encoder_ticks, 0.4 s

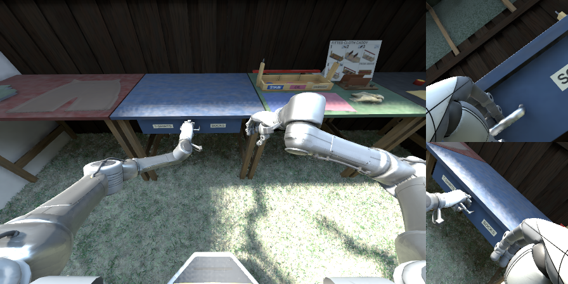R joints 45 57 -40 142 44 -87 59, 549 -166 913, 8 4 -100, 94 34 9, 43, tips 14 21 134, 25 80 135, 6 80 135, -12 81 132. L joints 50 30 -78 59 -48 -49 129, 839 136 709, 77 0 -64, -64 -1 -77, 22, tips 15 -31 134, 25 -68 135, 6 -70 134, -11 -69 132. Torso joints 601. Base. Head 0 45. Camera 137 0 1302, 70 0 -71, 0 -100 0
2558,2701,1590,3659,2553,1060,2718,43,14,21,134,25,80,135,6,80,135,-12,81,132,2617,2391,1156,2723,1504,1491,3519,22,15,-31,134,25,-68,135,6,-70,134,-11,-69,132,601,0,0,2048,2049,2560

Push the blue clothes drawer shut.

2558,2701,1590,3658,2553,1060,2718,43,14,21,134,25,80,135,6,80,135,-12,81,132,2614,2395,1158,2735,1508,1487,3511,42,14,-24,134,25,-76,135,6,-88,136,-11,-77,132,601,0,0,2048,2047,2559
